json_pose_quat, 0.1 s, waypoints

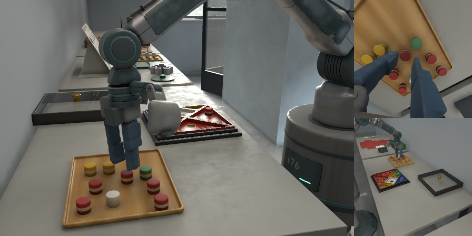R 680 15 58, -3 8 -100, -42 90 8, 35. Base. Camera 854 653 394, -38 -86 -33, -91 41 0
{"arm": {"position": [0.680, 0.015, 0.058], "rotation": [0.006, 0.217, -0.975, -0.040], "gripper": 0.035}, "base": [0.000, 0.000, 0.000]}

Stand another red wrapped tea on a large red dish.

{"arm": {"position": [0.680, 0.015, 0.056]}, "base": [0.000, 0.001, 0.000]}
